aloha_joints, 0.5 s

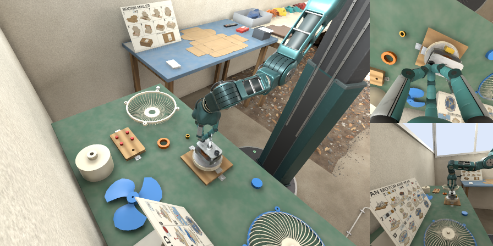R joints -25 29 69 -40 -101 -89, 522 128 908, 0 1 -100, -30 95 1, 0, tips 0 -7 153, 7 4 153, -7 4 153. Torso joints 785. Base. Camera 749 612 1479, -21 -69 -69, -97 25 5
[-0.428, 0.513, 1.197, -0.693, -1.755, -1.561, 0.00, 0.000, -0.007, 0.153, 0.007, 0.004, 0.153, -0.007, 0.004, 0.153, 0.785, 0.000, 0.000, 0.000]

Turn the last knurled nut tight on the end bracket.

[-0.432, 0.426, 1.281, -0.676, -1.537, -1.832, 0.01, 0.000, 0.006, 0.146, -0.010, -0.005, 0.143, 0.010, -0.005, 0.143, 0.786, 0.000, 0.000, 0.000]
